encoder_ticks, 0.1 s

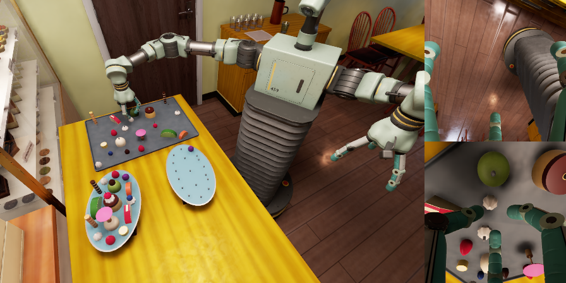R joints 86 77 -94 65 -118 100 47, 421 -650 61, 0 0 -100, -2 100 0, 36, tips 0 -26 146, 23 13 146, -23 13 146. L joints 129 59 -100 112 -110 130 -62, 392 310 311, 0 0 -100, 35 -94 0, 142, tips 0 82 147, 71 -41 147, -71 -41 147. Torso joints 338. Base. Camera 925 108 766, -59 -32 -74, -51 86 4
3029,2920,983,2790,701,3183,2577,36,0,-26,146,23,13,146,-23,13,146,3510,2718,905,3323,797,3524,1346,142,0,82,147,71,-41,147,-71,-41,147,338,0,0,2048

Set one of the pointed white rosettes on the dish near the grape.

3008,2913,985,2755,716,3157,2581,36,0,-26,146,22,13,146,-22,12,146,3511,2718,904,3323,797,3525,1345,142,0,82,147,71,-41,147,-71,-41,147,338,0,0,2048
